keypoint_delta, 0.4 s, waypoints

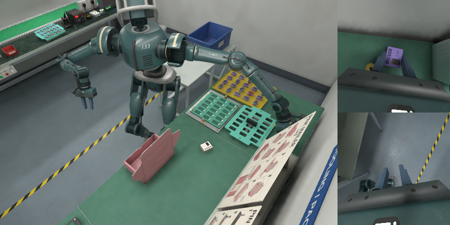R -520 856 840, -6 94 -33, -99 -1 16, 30. L 576 928 615, 37 82 -43, -76 0 -65, 41. Base. Camera 1755, -4 74 67, 100 6 0

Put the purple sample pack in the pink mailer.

R500497500 L487429515504499503497499497 B500500500
